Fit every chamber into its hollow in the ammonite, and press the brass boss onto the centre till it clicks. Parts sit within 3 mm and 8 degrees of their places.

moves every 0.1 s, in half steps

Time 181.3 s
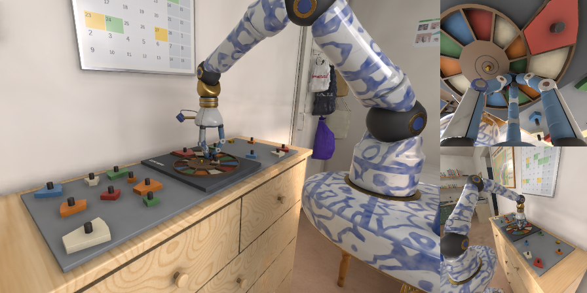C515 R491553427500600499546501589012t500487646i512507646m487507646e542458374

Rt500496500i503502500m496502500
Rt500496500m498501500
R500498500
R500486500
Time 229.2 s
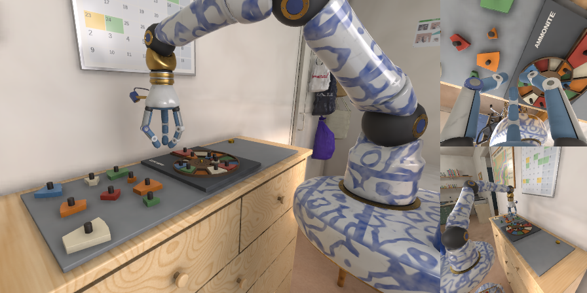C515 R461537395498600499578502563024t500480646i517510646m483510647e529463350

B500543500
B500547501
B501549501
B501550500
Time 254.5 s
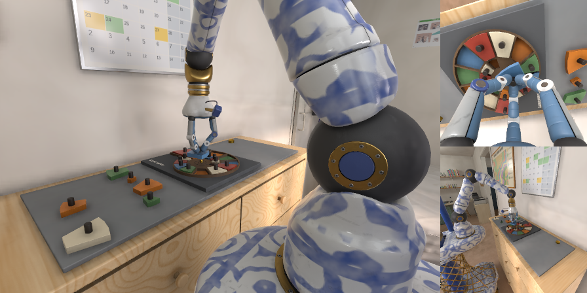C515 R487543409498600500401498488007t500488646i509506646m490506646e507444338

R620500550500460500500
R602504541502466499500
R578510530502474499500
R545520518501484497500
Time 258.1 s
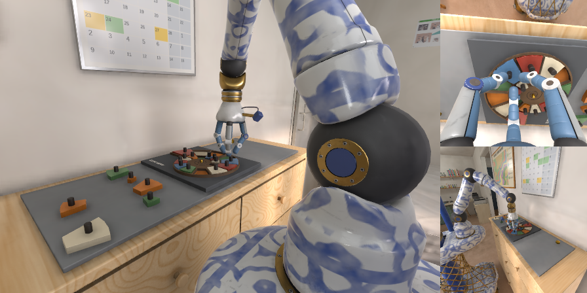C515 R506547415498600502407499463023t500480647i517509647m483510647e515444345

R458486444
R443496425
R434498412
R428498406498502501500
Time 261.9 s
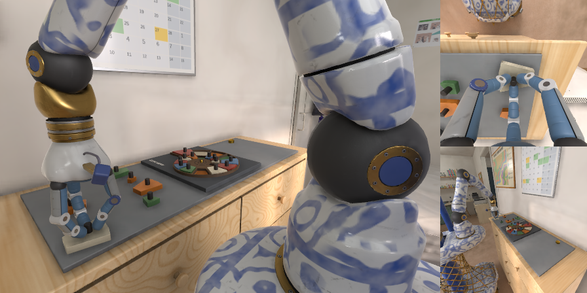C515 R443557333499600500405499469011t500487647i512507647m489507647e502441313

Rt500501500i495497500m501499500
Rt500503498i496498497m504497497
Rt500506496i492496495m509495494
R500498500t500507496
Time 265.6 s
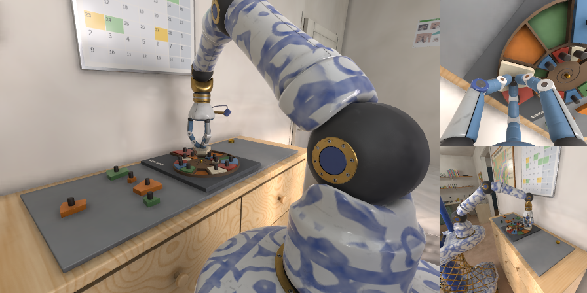C515 R483551444497600501455500411007t500488646i510506646m490505647e507465368

R500508500
R502510499
R502510499
R500508500
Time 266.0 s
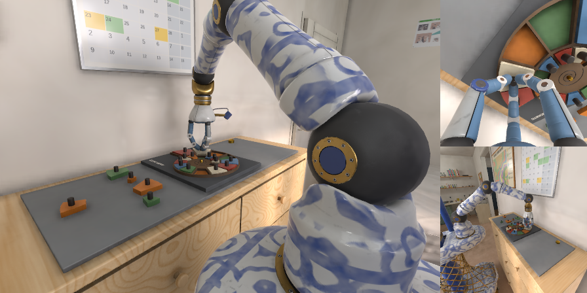C515 R483553443496600501455499411007t500488646i510505646m491505647e507465369

R500504500
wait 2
R500502500t500504498i495497497m505497497
Rt500501500i499500500m501500500
Rt500499500i501501500m499500500
Rt500498500i501501500m499501500
Rt500498500i502501500m498501500
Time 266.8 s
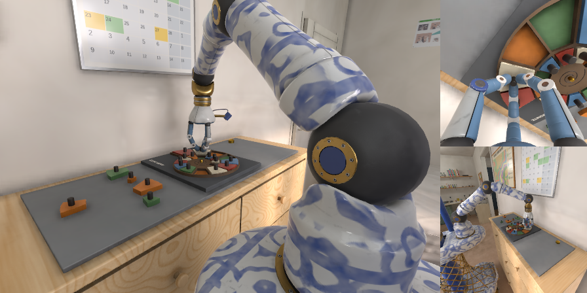C515 R483553444496600501455499411011t500486646i512506646m489506647e507465369

Rt500497500i503501500m498501500
Rt500495500i504502500m496502500
Ri504503500m496502500
Rt500496500i504503500m496502500
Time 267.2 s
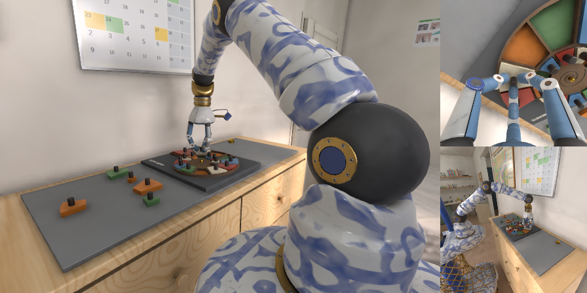C515 R483554444496600501455499411018t500482646i515508646m486508647e507465369

R500498500m499501500
R500490500
R499478498t500498500i502501500m498502500
R493466493500504500500t500499500i501500500
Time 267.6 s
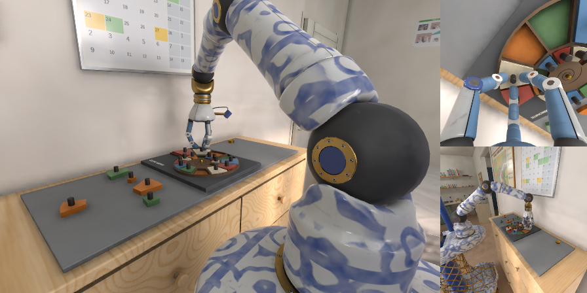C515 R483551443496600501455499411023t500480646i517510646m484509647e507465368

R485464481500510500500t500500501
R470472462500518500500t500501500
R453484445500528500500
R437494427499538498500
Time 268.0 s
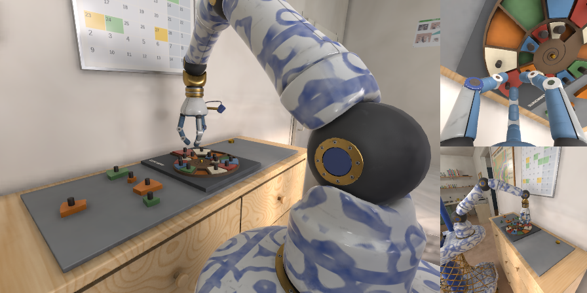C515 R476546435497600502441499419024t500480646i518510646m483510647e505459362

R429498415499544498500
R425500408499548498500e460476436
R423498407497550499500
R422498408497548499500
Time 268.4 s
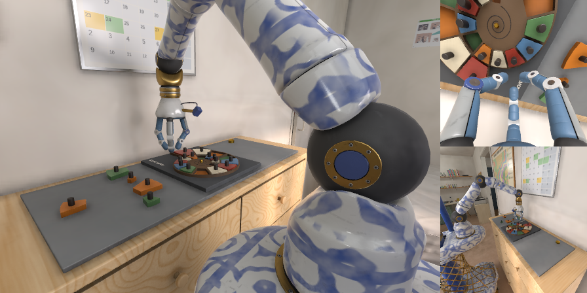C515 R460546416498600501417499444024t500480646i518510646m483510647e498454349

R425500408497548499500
R423500407497548499500
R426500410497546499500
R438500426499540498500
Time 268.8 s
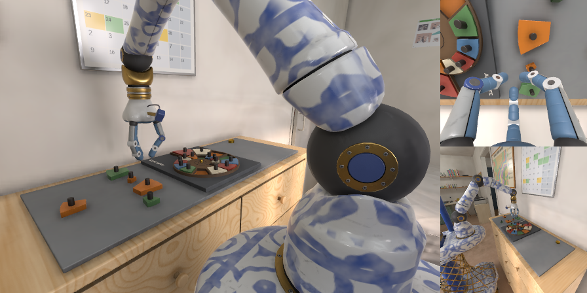C515 R445546397499600501404499473024t500480646i518510646m483510647e492452338

R452500443499530498500
R471502467498518501500
R484502484498510501500
R497504495
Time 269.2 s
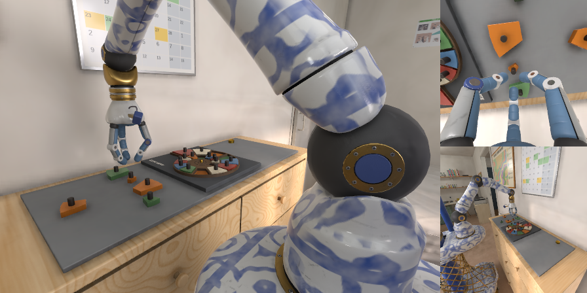C515 R439546391499600500401499486024t500480646i518510646m483510647e489452334

R499506498
R500506500
hold
hold
hold
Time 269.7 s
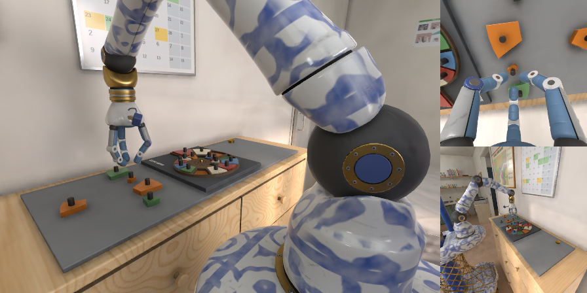C515 R439547391499600500401499485024t500480646i518510646m483510647e489453334

R500512500e492506496
R501522502
R501530502
R501532502
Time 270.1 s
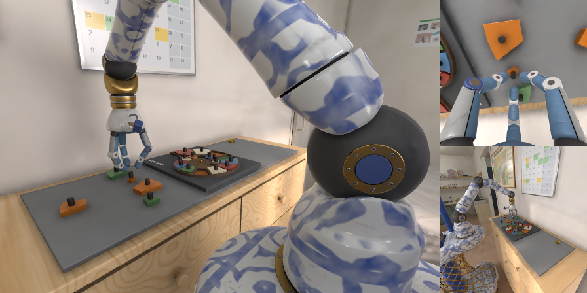C515 R439552391499600500401499486024t500480646i518510646m483510647e487454334

R500530500
R500524500t500502501i498499501m503498500
R500516500t500504501i496498501m505497500
R500508500t500505500i496498500
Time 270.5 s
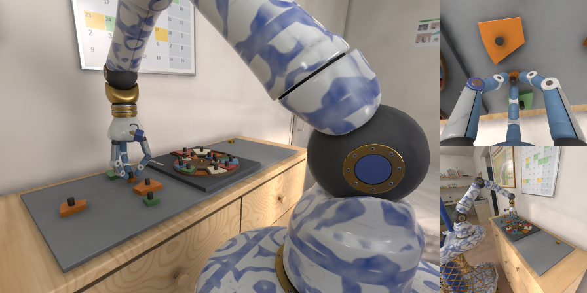C515 R439557391499600500401499485019t500483647i516509647m486509647e486456335

R500504500t500506500i495497500m505497500
Rt500506500i495497500m505497500
Rt500505500i495498500m505497500
Rt500501499i495497499m501499499
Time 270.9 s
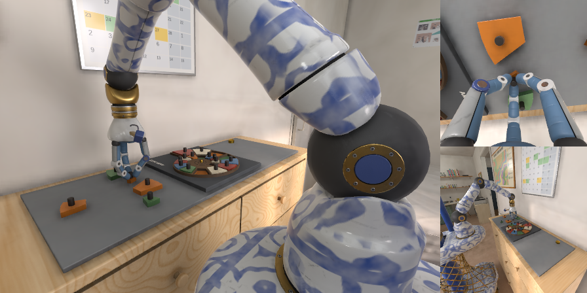C515 R439557391499600500401499486009t500488648i511506648m489507648e485456335

Rt500503498i497499498m503498498
Rt500507497i493496496m507495496
R500498500t500509496i492495495m510494494
R500490500t500508497m510494495
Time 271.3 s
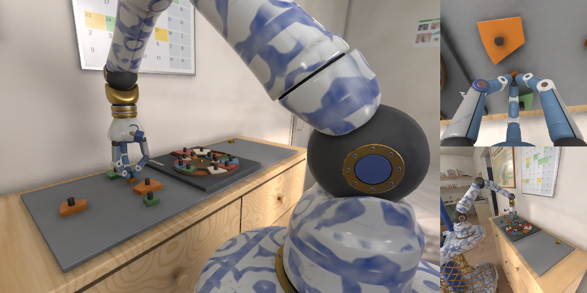C515 R439557391499600500401499485008t500489647i510506647m490506647e485456335

R503480501500502500500
R508464504500508500500
R516452506500516500500m509494495
R532450512500534500500
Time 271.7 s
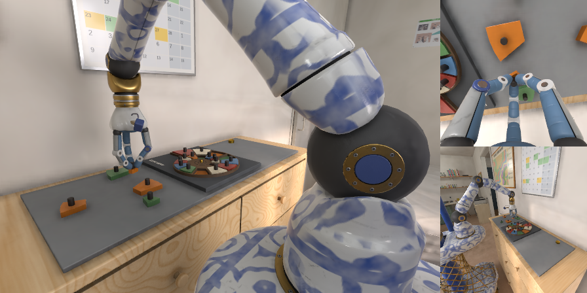C515 R441549392499600500400499494007t500489647i510506647m490506647e488454334

R550456517500550500500
R566470523500566500500
R575484527499578498500
R580494531499584498500e511490495
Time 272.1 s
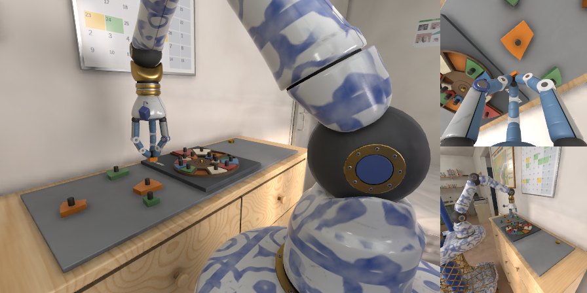C515 R455543397499600500409499542007t500489647i510506647m490506647e494449332

R582498532499586498500t500508496i490494495m510493494
R582500529500584500500t500509495i489494494m512492493
R583500531500584500500t500510495i489493494
R583498531502584499500
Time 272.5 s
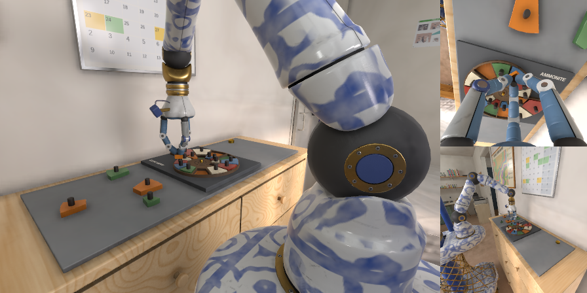C515 R473543403499600500450499587007t500489647i510506647m490506647e496447333

R580498531501586497500
R581500528499584498500e497506509
R578502530500582500500
R565504526500570500500
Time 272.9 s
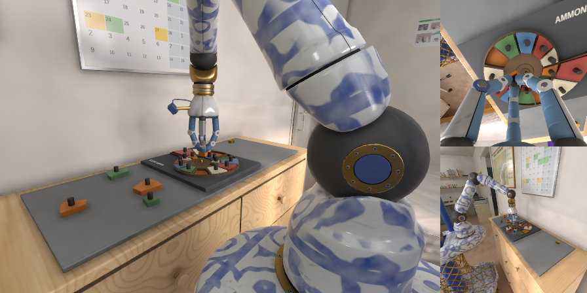C515 R489544409499600500508500600007t500489647i510506647m490506647e497448335

R551510519500552500500
R531520511501530497500
R515528504502516499500t500507497i492495496m509494495
R506524501
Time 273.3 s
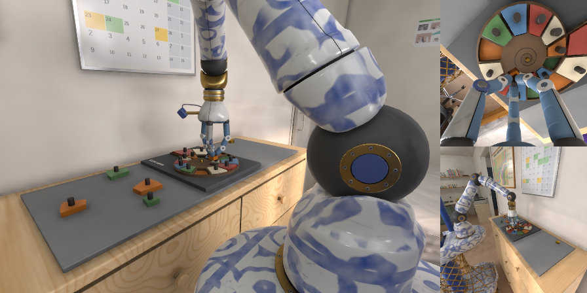C515 R495548411499600500528500596007t500489647i510506647m490506647e495450338

R503518501500502500500
R500510500
R498506501
hold
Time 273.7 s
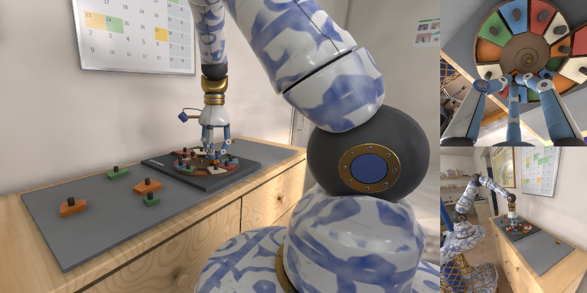C515 R495550412499600500529500596007t500489647i510506647m490506647e495451339

R500500500
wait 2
R500502500500498500500
R499504498499496498500
R499506498
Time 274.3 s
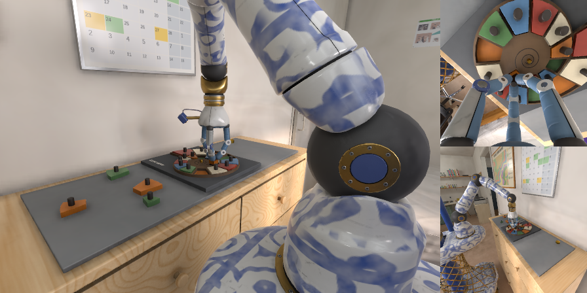C515 R495551411500600500527500596007t500489647i510506647m490506647e495451339

R500508500
R500510500
R502510499
R502508499
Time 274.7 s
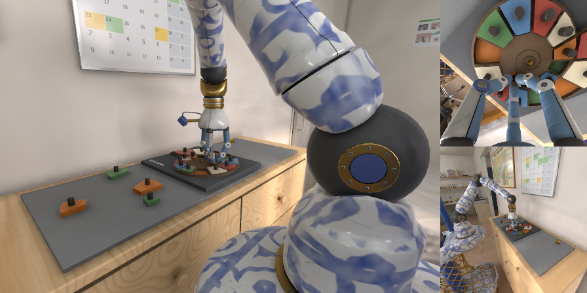C515 R495553411500600500527500596007t500489647i510506647m490506647e494451340

hold
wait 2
R500502500t500504499i496497498m504497498
Rt500499500i499500500m501500500
Ri501501500m499500500
